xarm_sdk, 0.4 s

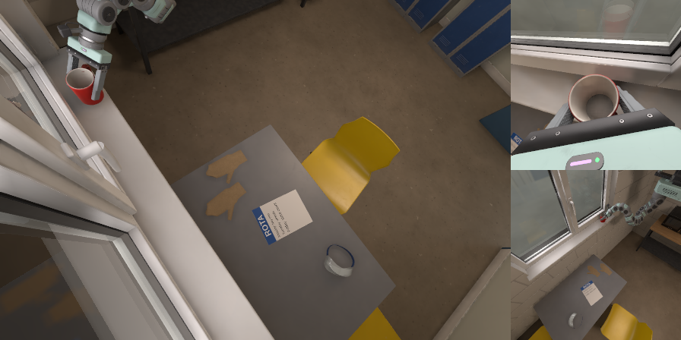R 558 458 1357, 61 28 -74, 42 -91 0, 79. Base. Camera 543 1109 2171, -33 -14 -93, -78 59 19
arm.set_servo_cartesian([557.9, 457.8, 1356.6, 179.9, -41.9, 25.0])
arm.set_gripper_position(608)
base.move(0.0, 0.0, 0.0)

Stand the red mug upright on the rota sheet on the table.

arm.set_servo_cartesian([557.8, 458.3, 1357.6, 180.0, -42.0, 24.9])
arm.set_gripper_position(531)
base.move(-10.9, 21.8, 0.0)
